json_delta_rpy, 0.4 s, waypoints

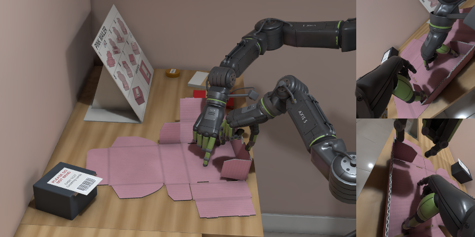R 534 -40 12, 1 1 -100, 43 90 1, 75, tips 15 -16 122, 15 106 124, 6 43 74, -10 40 66, -21 39 60. L 487 55 101, 13 -2 -99, -95 27 -13, 35, tips 15 -12 124, 15 -80 125, 6 -44 73, -10 -40 63, -22 -39 57. Base. Camera 748 1318 872, -7 -87 -48, -100 7 3

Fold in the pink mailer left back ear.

{"right": {"position": {"x": -2.8, "y": -2.5, "z": -14.6}, "rotation": {"roll": -0.1, "pitch": 0.4, "yaw": 0.2}, "grip": 0.63, "thumb": {"thumb_x": -0.9, "thumb_y": 7.8, "thumb_z": 1.8}, "index": {"index_x": 0.7, "index_y": -14.3, "index_z": 3.6}, "middle": {"middle_x": 0.0, "middle_y": 0.3, "middle_z": -0.4}, "ring": {"ring_x": 0.0, "ring_y": -0.1, "ring_z": -0.3}, "little": {"little_x": 0.2, "little_y": 0.0, "little_z": 0.1}}, "left": {"position": {"x": 39.9, "y": 30.6, "z": -1.2}, "rotation": {"roll": 1.4, "pitch": -5.5, "yaw": -15.5}, "grip": 0.33, "thumb": {"thumb_x": 0.0, "thumb_y": -2.8, "thumb_z": 0.7}, "index": {"index_x": -0.1, "index_y": 1.6, "index_z": 0.7}, "middle": {"middle_x": 0.0, "middle_y": 0.4, "middle_z": 1.4}, "ring": {"ring_x": 0.0, "ring_y": 0.3, "ring_z": 2.9}, "little": {"little_x": 0.9, "little_y": 0.2, "little_z": 3.1}}, "base": {"forward": 0.0, "left": 0.1, "turn_left": 0.0}}
